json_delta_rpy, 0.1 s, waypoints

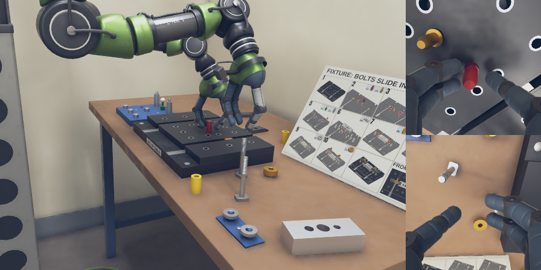R 381 -299 173, 0 0 -100, -17 99 0, 26, tips 0 -22 146, 12 21 146, -12 21 146. L 453 -30 77, -2 4 -100, 64 -77 -4, 26, tips 0 22 145, 12 -21 146, -12 -21 146. Base. Camera -80 -953 413, 46 83 -33, 88 -47 5

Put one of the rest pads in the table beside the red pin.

{"right": {"position": {"x": -0.1, "y": 0.5, "z": 0.2}, "thumb": {"thumb_x": 0.0, "thumb_y": -0.3, "thumb_z": 0.1}, "index": {"index_x": 0.0, "index_y": 0.4, "index_z": 0.1}, "middle": {"middle_x": 0.0, "middle_y": 0.4, "middle_z": 0.1}}, "left": {"position": {"x": -0.1, "y": -0.1, "z": 0.0}, "rotation": {"roll": -0.7, "pitch": -0.2, "yaw": -0.2}, "grip": 0.26, "thumb": {"thumb_x": 0.0, "thumb_y": 3.7, "thumb_z": -0.1}, "index": {"index_x": 0.0, "index_y": -3.2, "index_z": 0.0}, "middle": {"middle_x": 0.0, "middle_y": -4.6, "middle_z": 0.0}}, "base": {"forward": 0.4, "left": 0.3, "turn_left": 0.0}}
